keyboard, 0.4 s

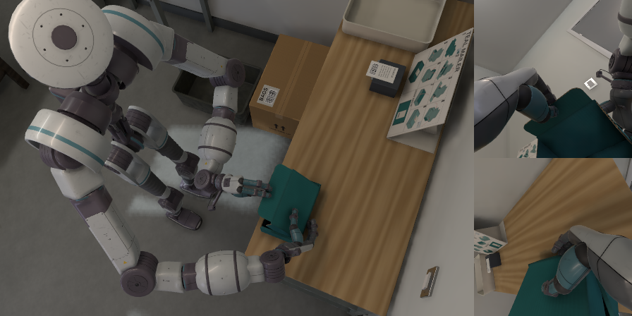R 62 1650 365, 13 21 97, 60 76 -25, 81, tips 20 8 153, 30 108 154, 7 111 154. L -71 1550 440, 97 16 -21, -14 99 7, 0, tips 21 -49 153, 29 -65 155, 5 -68 155. Base. Camera 2535, -11 93 35, 99 11 0

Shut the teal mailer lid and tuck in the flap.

R> a1 x2 thumb 1 1 1 middle -1 -3 0 L> d5 f36 s2 k6 l14
